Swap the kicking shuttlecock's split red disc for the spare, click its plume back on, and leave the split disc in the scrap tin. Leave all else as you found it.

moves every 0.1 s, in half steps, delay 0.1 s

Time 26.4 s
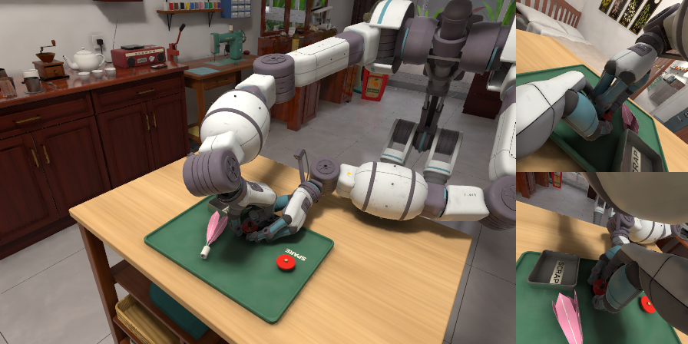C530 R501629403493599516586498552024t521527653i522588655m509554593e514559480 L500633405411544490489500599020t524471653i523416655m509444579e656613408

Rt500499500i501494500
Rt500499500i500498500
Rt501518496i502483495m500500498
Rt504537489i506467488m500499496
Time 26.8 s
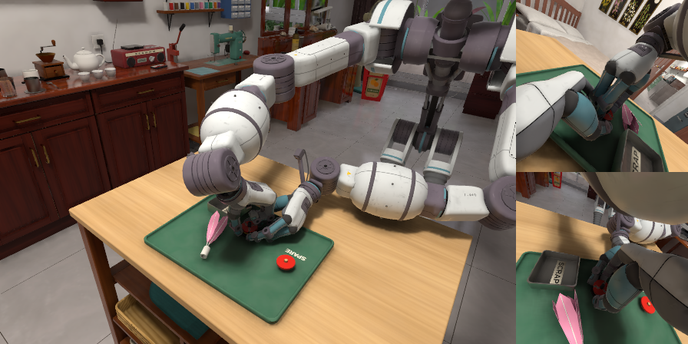C530 R501629403493599516586498552023t521526653i523585655m509554593e514559480 L500633405411544490489500599020t524471653i523416655m509444579e656613408

Rt506549480i509455479
Rt506548481m500500496
Rt507548481i507455479m500500496
Rm500500496
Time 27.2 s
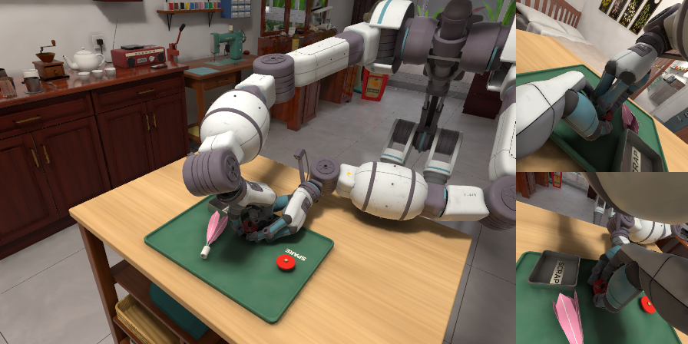C530 R501629403493599516586498552018t521530653i523583654m509554588e514559480 L500633405411544490489500599020t524471653i523416655m509444579e656613408

Rt507548480m500500496
hold
Rm500500496
hold
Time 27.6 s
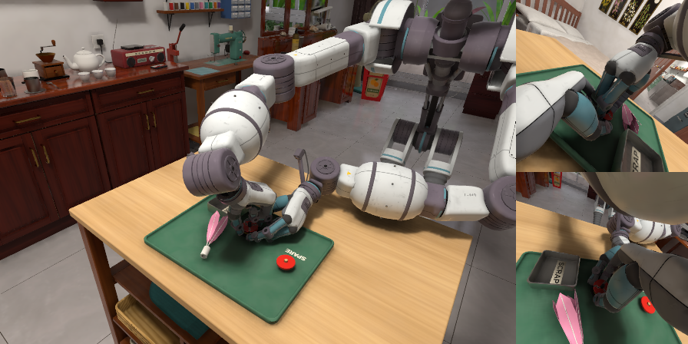C530 R501629403493599516586498552018t521530653i523583654m509554583e514559480 L500633405411544490489500599020t524471653i523416655m509444579e656613408

R498498499
R498492499m500501498
R497484498
R498480496e497478498
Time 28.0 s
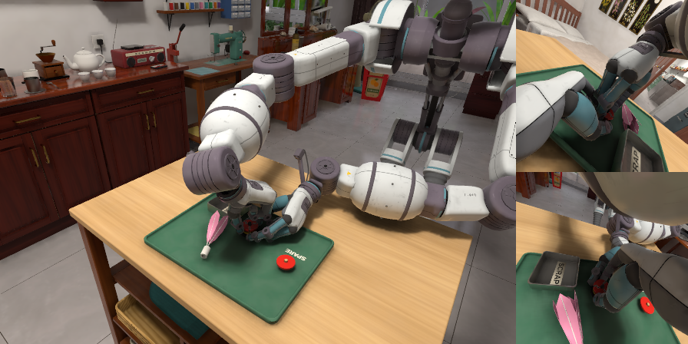C530 R501628403493599516586498552018t521530653i523583654m509554580e514558480 L500633405411544490489500599020t524471653i523416655m509444579e656613408

R500478497m500502499e495472496
R500472497e494472498
R498476499e496480499
hold
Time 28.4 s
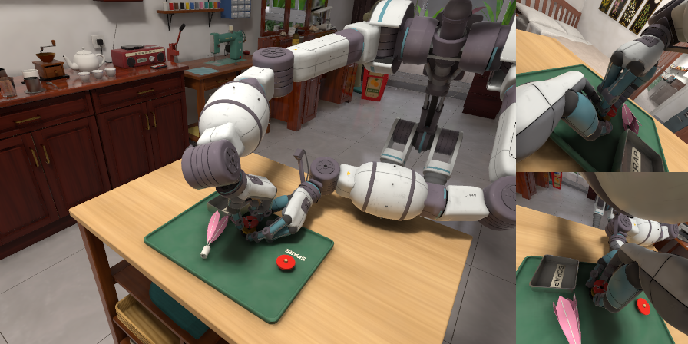C530 R501624403493599516586498552019t521530653i523583654m509556579e513554480 L500633405411544490489501599020t525471653i524416655m509444579e656613408

hold
hold
R498504499
R499496502
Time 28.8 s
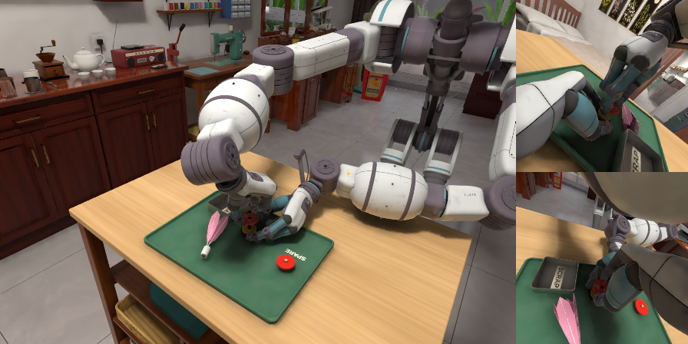C530 R501623403493599516586498552019t521530653i523583654m509556579e513553480 L500633405411544490489501599020t525471653i524416655m509444579e656613408

R499486502
R489480512498508499500
R479480529496518499500
R467484548493528500500
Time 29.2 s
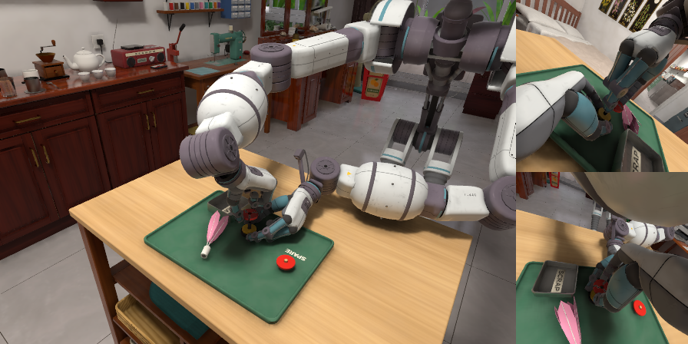C530 R500620404494599515587498548019t521530653i523583654m509556579e511552482 L500633405411544490490501599020t525471653i524416655m509444579e656613408

R465486558490534497500e444494600
R461496563490536497500e447494607
R461506563490536497500
R465518558490534497500
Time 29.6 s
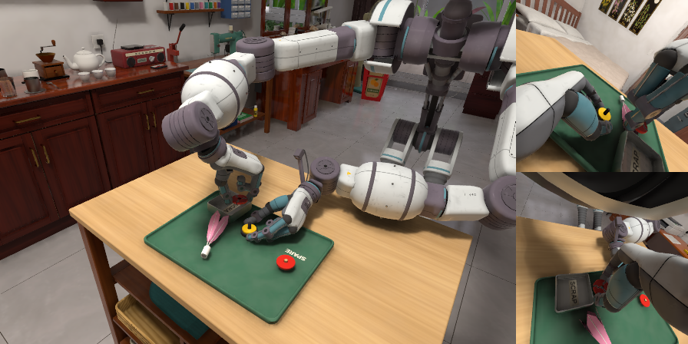C530 R493617416496599510596501527019t521530653i523583654m509556579e500550501 L500633405411544490489501599020t525471653i524416655m509444579e656613408

R465522554490532497500 L498516499
R472524542492526497500
R482524524495516496500
R494518508
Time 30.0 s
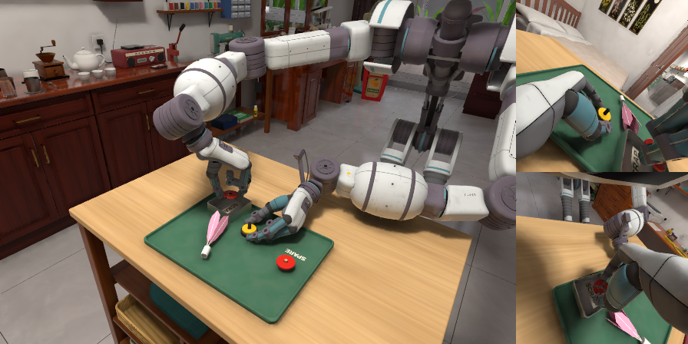C530 R487621426499600504600500506019t521530653i523583654m509556579e494553520 L500633405411544490489501599020t525471653i524416655m509444579e656613408

R497510500500502500500
hold
hold
hold
R497510500t507542484i508460483m500500499
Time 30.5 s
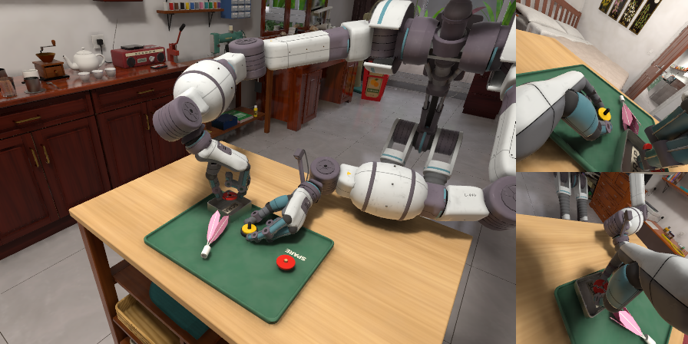C530 R487623427500600503600500505019t521530653i523583654m509556579e494554522 L500633405411544490489501599020t525471653i524416655m509444579e656613408

R498516503t506536488i506466487
R498526503t505530491i505472491
R497530500t503526493i504476493e503508500
R498528499t502523494i503478494e502504497
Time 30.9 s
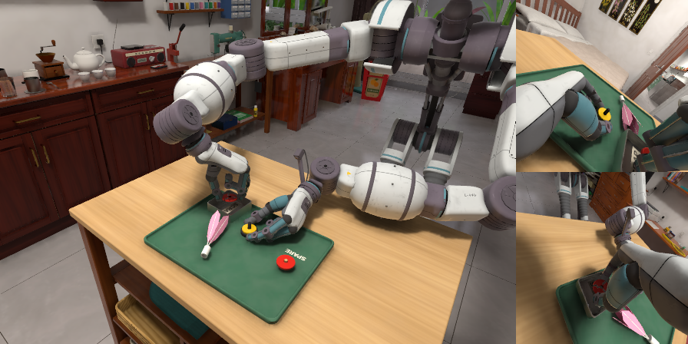C530 R486625428500600503600500505020t523530653i523584654m509556578e494555523 L500633405411544490489501599020t525471653i524416655m509444579e656613408

R500520497t501521495i502480494
R498514499t501520495i503481495
Rt501519495i503482495
Rt501519496
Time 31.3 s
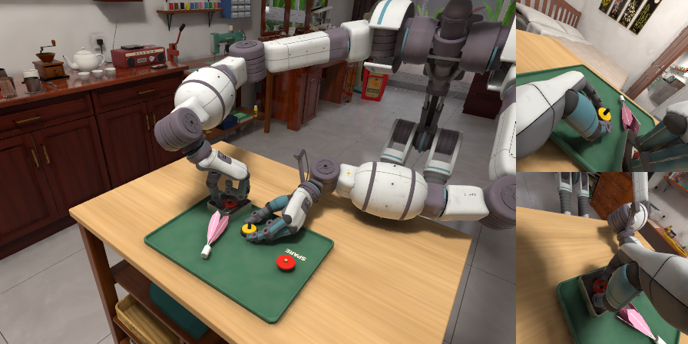C530 R486630427500600503600500505020t523529653i523584655m509556578e494556522 L500633405411544490489501599020t525471653i524416655m509444579e656613408

Rt501518496i502483496
Rt501513497i502487497
R498504499t500505499i500496499
R498506499t500500499i500501500
Rt500499500
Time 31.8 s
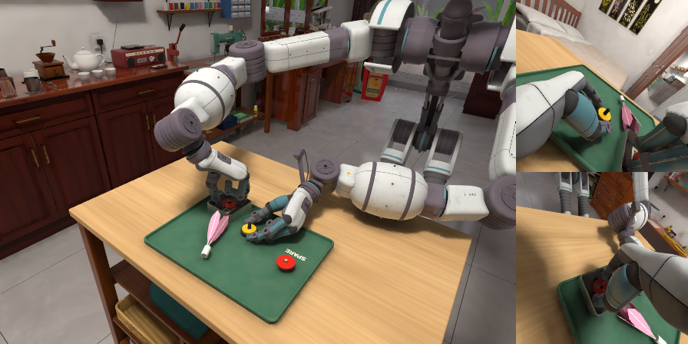C530 R486630427500600503600500505021t523529653i523584655m509556578e494556522 L500633405411544490489501599020t525471653i524416655m509444579e656613408

hold
Rt500499500i500501500
Rt500498500i500503500
R498490499t499494500i499508499m500499504
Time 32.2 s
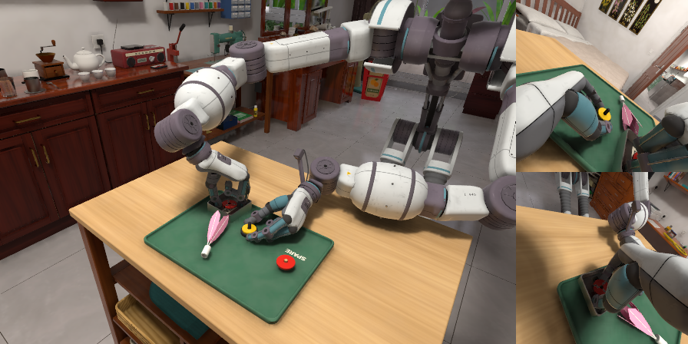C530 R486630427500600503600500505024t523527653i522586655m509556578e494556522 L500633405411544490489501599020t525471653i524416655m509444579e656613408

R500474497t499493500i499508499m500499507
R501456491t499496500i499506500m500500507
R504446481501502498500m500500507
R513446452503506500500m500500507e505476459
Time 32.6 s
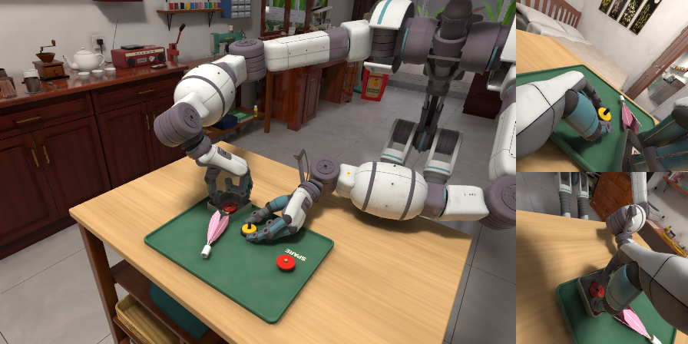C530 R487625427500600503600500505034t522521653i521595654m509555584e494555522 L500633405411544490489501599020t525471653i524416655m509444579e656613408

R521454424506510499500m500499506e515476429
R529464402507512498500m500499504
R534470396507514498500
R541482396507514498500m500500501
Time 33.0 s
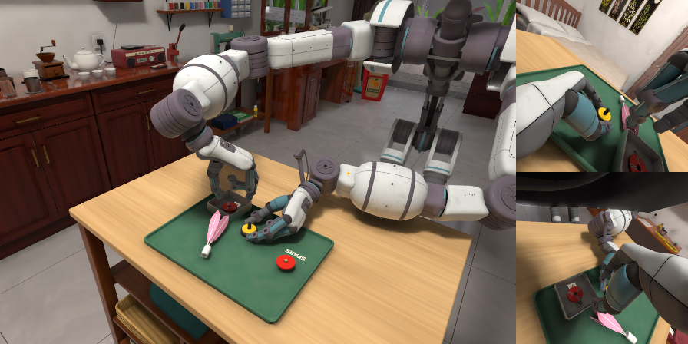C530 R491614414501600507600499499034t522521653i521596655m509554592e497551510 L500633405411544490489501599020t525471653i524416655m509444579e656613408

R550492401506514499500e542496409
R560510408507516500500e542500419
R566524412507516500500e543508427
R572540421506514499500e542520436
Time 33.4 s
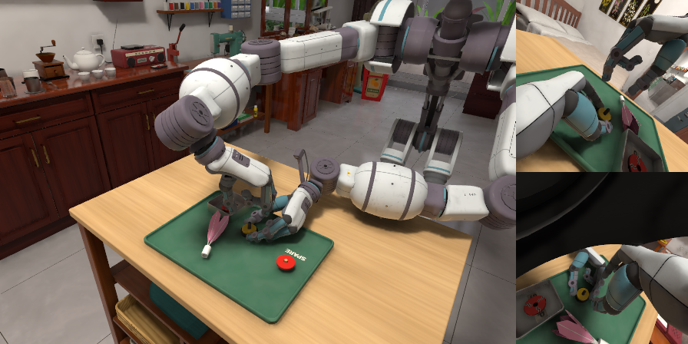C530 R502612394503599512599498488034t522521653i521596655m509554592e506550490 L500633405411544490489501599020t525471653i523416655m509444579e656612408

R572544429504512498500e540524445
R562544442504512498500e536524454
R547544455503510500500e529522464
R526546474
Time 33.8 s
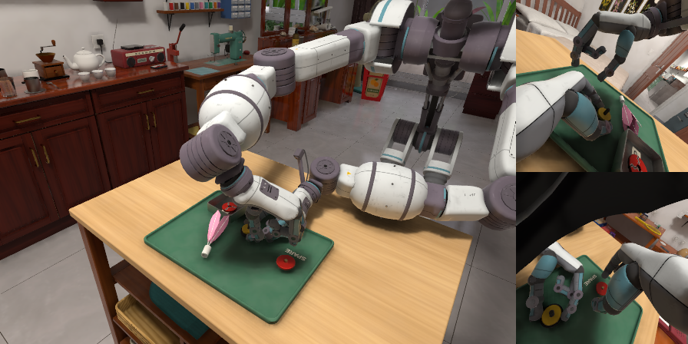C530 R517620379506599516598497478034t522521653i521596655m509554592e515554477 L500633405411544490489501599020t525471653i524416655m509444579e656613408

R511548488500502500500
R502542497
R500532497
R498522499
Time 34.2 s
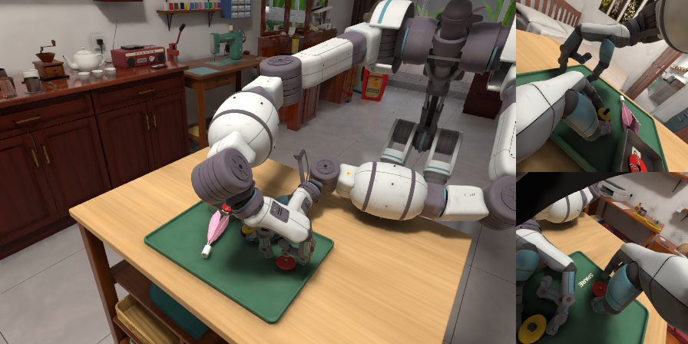C530 R521628376506598517597498476034t522521653i521596655m509554592e519559474 L500633405411544490489501599020t525471653i524416655m509444579e656613408

hold
hold
hold
hold
R500502497t499501500i500498500
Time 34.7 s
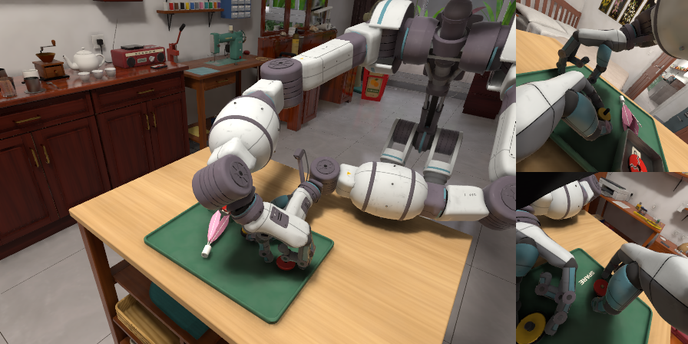C530 R521631376506598516597498476034t522521653i521596655m509554592e519560474 L500633405411544490489501599020t525471653i524416655m509444579e656613408

R502502494t499504500i500495500
Ri501495500
R500502497t500504500i501495500
Rt500503500i501495500
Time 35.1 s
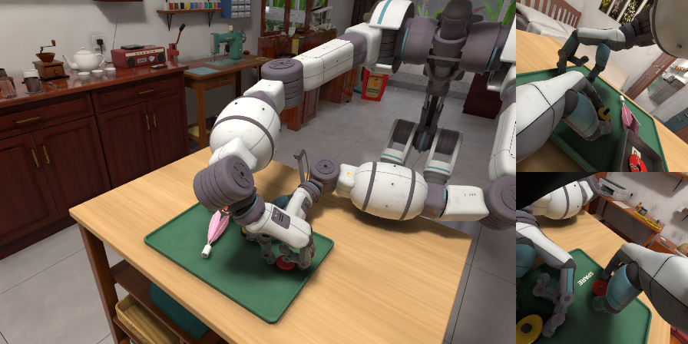C530 R521630375506598516597498476028t521524653i522591655m509554592e520560473 L500633405411544490489501599020t525471653i524416655m509444579e656613408

Rt500503500i500495500
Rt500503500i500495500
Rt500503500i500495500
Rt500499500i500499500
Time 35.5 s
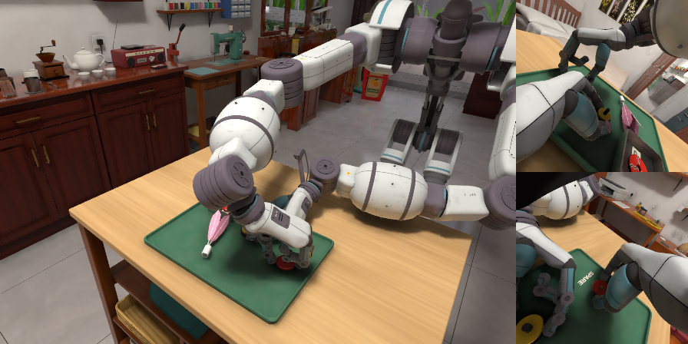C530 R521630375506598516597498476023t521527653i522586655m509554592e519560473 L500633405411544490489501599020t525471653i524416655m509444579e656613408

R498500499t502517496i503482495m500500498 Lt503452480m500500499
R498494499t503535489i506466487m500499496
R498484499t505548481i508455479
R498468499t505547482i508457480m500500496
